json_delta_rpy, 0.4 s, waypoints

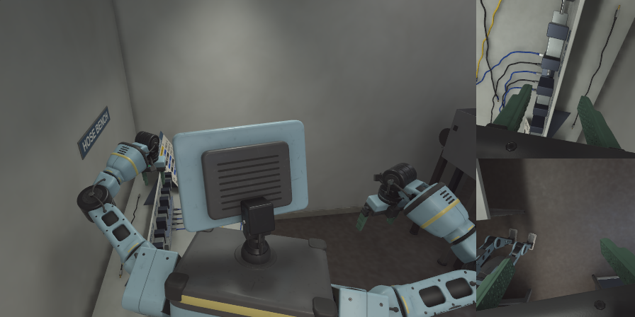R 356 -364 429, 14 7 -99, 44 -90 0, 110. L 492 502 389, 11 4 -99, -32 95 0, 59. Base. Camera -457 -48 1085, 86 16 -49, 19 -98 1

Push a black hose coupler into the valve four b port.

{"right": {"position": {"x": 0.1, "y": -0.3, "z": -0.1}}, "left": {"position": {"x": -29.0, "y": 96.5, "z": -42.1}, "rotation": {"roll": -3.1, "pitch": 10.0, "yaw": 1.6}}}
